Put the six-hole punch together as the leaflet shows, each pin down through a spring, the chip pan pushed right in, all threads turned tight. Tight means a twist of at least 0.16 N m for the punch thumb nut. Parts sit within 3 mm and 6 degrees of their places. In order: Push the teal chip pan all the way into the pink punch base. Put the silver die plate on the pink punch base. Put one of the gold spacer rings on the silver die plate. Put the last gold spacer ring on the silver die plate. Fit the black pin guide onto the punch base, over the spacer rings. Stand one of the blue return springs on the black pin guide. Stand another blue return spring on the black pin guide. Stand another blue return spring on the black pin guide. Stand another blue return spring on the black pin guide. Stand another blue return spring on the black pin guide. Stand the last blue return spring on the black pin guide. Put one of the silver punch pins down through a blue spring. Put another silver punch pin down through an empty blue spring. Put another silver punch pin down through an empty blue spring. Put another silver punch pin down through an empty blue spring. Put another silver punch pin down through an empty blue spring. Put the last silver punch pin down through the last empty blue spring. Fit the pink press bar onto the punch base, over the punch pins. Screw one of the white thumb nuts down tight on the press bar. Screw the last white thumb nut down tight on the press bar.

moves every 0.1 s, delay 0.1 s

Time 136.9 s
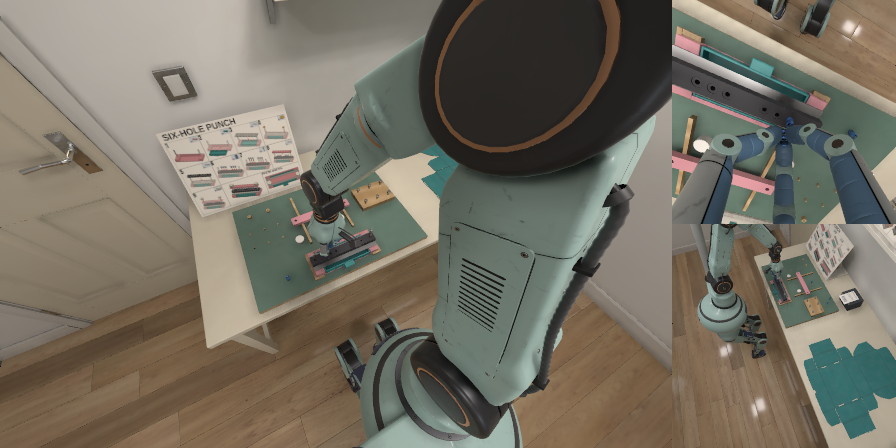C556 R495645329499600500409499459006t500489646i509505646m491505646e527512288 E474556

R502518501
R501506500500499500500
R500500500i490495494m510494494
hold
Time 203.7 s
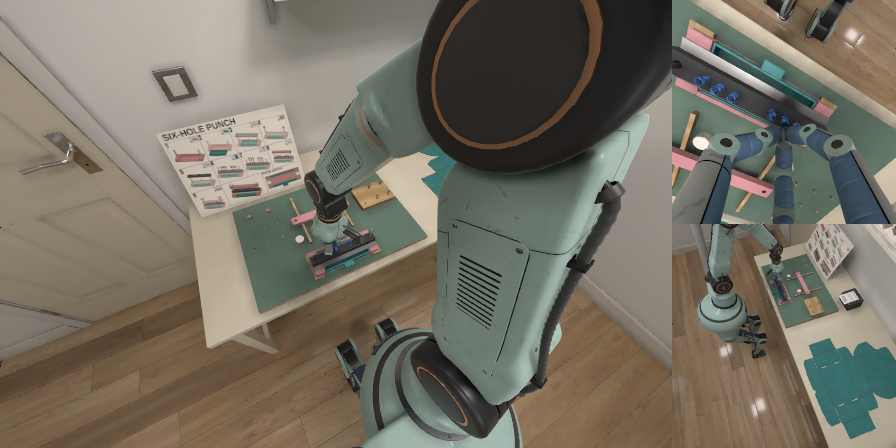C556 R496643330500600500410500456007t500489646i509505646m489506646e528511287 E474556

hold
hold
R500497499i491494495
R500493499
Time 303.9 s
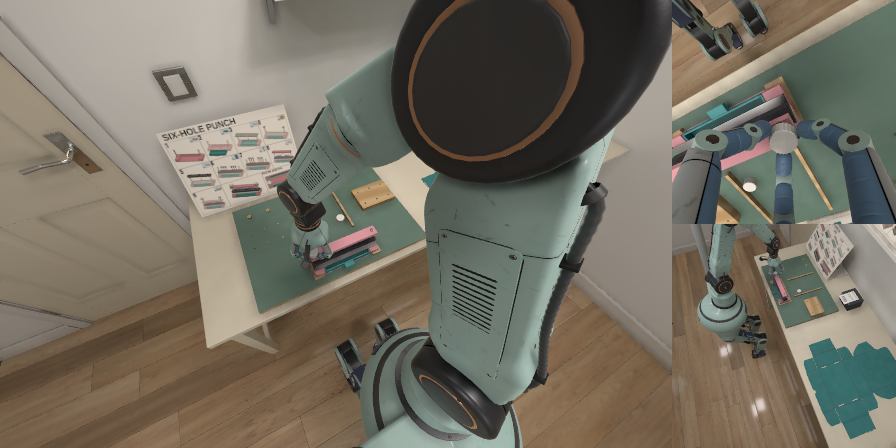C556 R484642324500600500414500551028t500478647i518511647m480511647e524512286 E474556

Rt500504499i497498499m503498499
Rt500510496i490494495m510494495
Rt500515493i484490490m517490491
Rt500517492i482489489m519489489
R500500500500502500500
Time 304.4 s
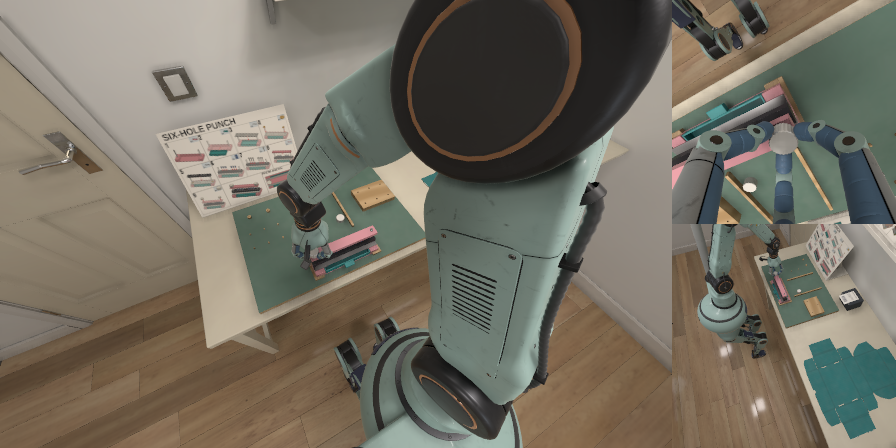C556 R484642324500600500414500552024t500480647i516510646m483510646e524512286 E474556

R500499500500514500500m517490490
R500499500500527500500
R500499500500539500500m516489490
R500499500500547500500
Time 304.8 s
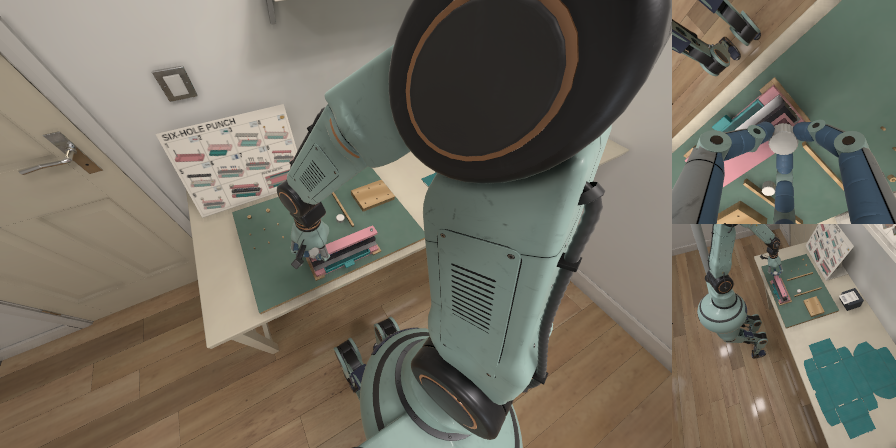C556 R484642324500600500439500579023t500480647i516509646m483511646e524512286 E474556

R500499500500551500500
R500499500500551501500
R500499499500551501500
R500499499500551500500
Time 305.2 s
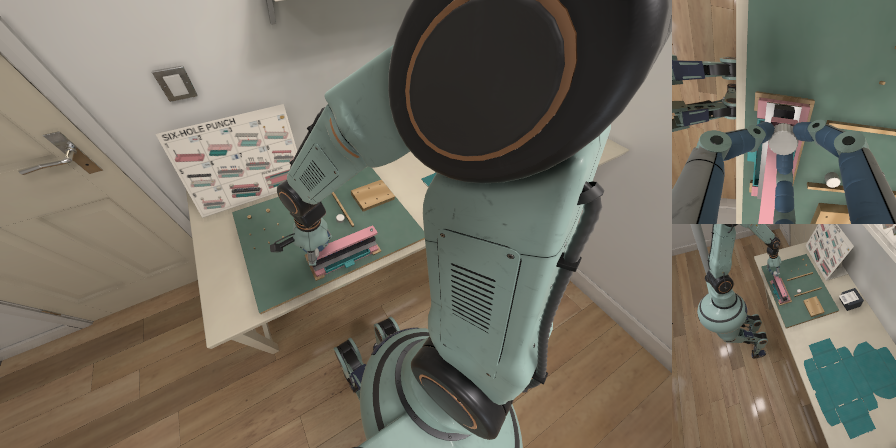C556 R484643324500600500512500599023t500481647i516510646m483511646e524512286 E474556

R500499500500551500500t500515493i482490490m516488491
R500499500500551500500
R500499499500543501500
R500499499500534501500i481491490m515486491
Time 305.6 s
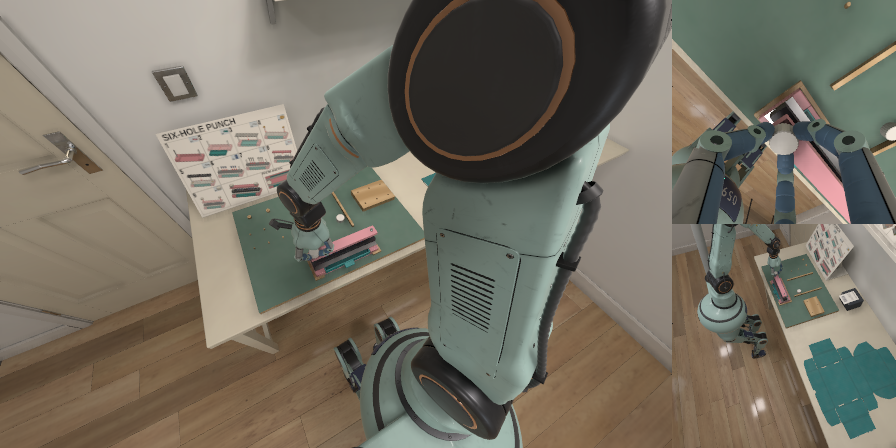C556 R484643324500600500575500567023t500481647i518508646m485512646e524512286 E474556

R500499500500529500500
R499499500500525500500i479494489m512483491
R499499500500521500500
R499499501500517500500i477496489m510482491
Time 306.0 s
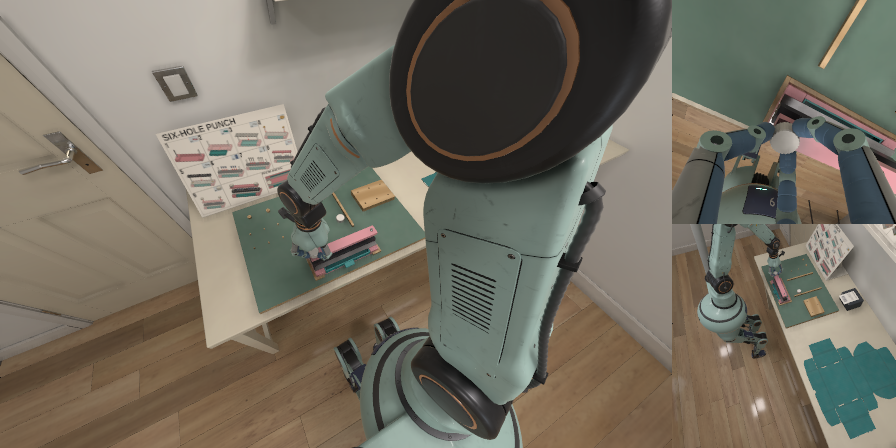C556 R484643324500600500594500534024t500481647i520507646m486513645e524512286 E474556

R499499501500510500500
Ri476498489
hold
hold
R500499501500506500500i475498488
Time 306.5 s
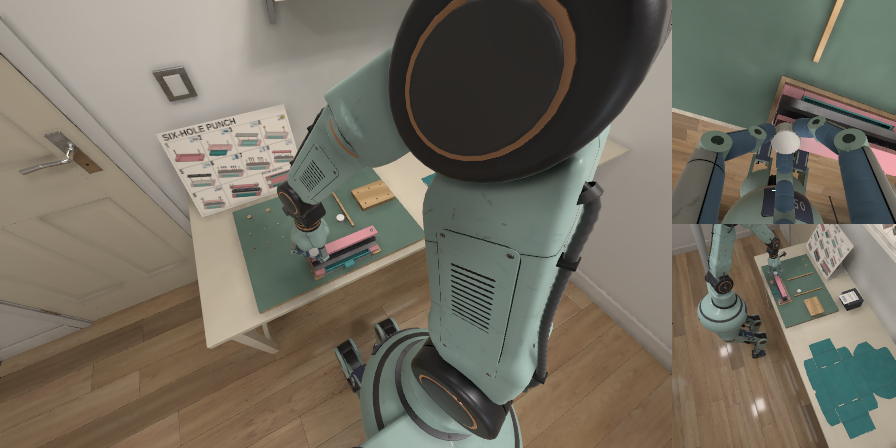C556 R484643324500600500597500526023t500482646i520507647m484510646e524512287 E474556

R500499501500511500500
R501499501500513500500t501513493i474499488
R501499501500512500500
R502499500500508500500t501513494i474501489m515487491
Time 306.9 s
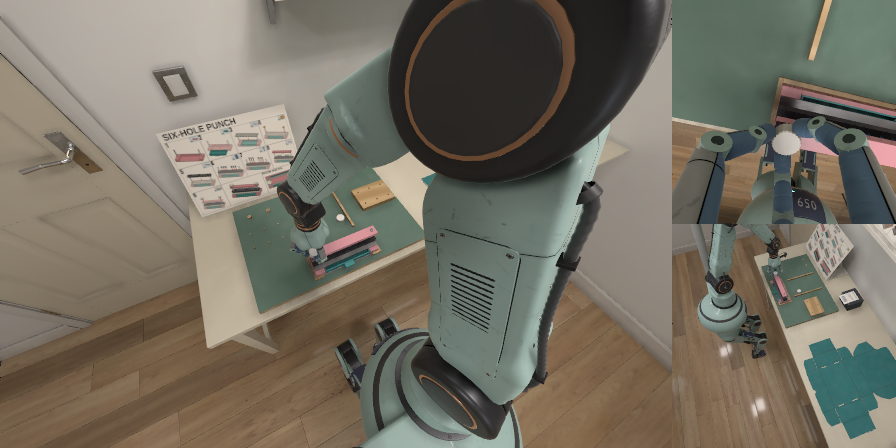C556 R484643324500600500599500511023t500482646i519507646m482509646e524512286 E474556

hold
hold
Rt501509496i481497492m512490494
Rt500503499i493500498m504496498
Rt500499500i501501500m499500500
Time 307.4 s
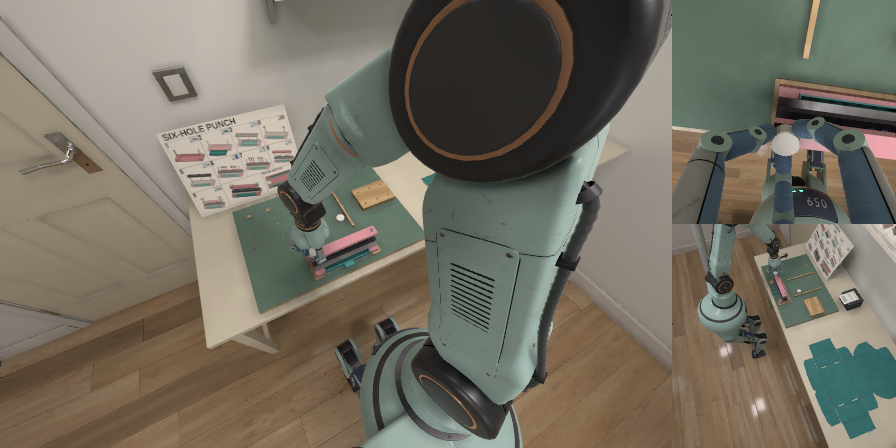C556 R484643324500600500600500507024t500482646i519507646m482510646e524512286 E474556

Rt500497500i502502500m497501500
R501499500t500496500i503503500m496502500
Rt500493499i504506499m494504500
Rt500493500i503505500m496503501
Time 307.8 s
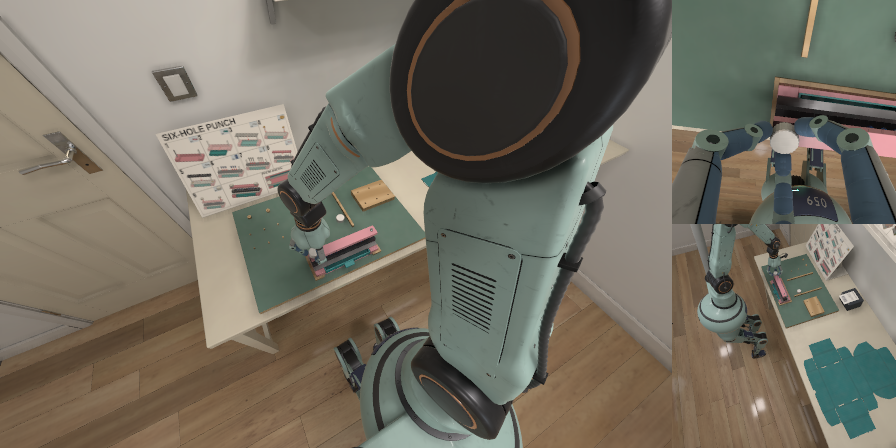C556 R484642324500600500600500507034t500476646i523510646m478512646e524512286 E474556

Rt500496500m498502500
R500498500
R500486501500499500500i500501500
R501476503500495500500
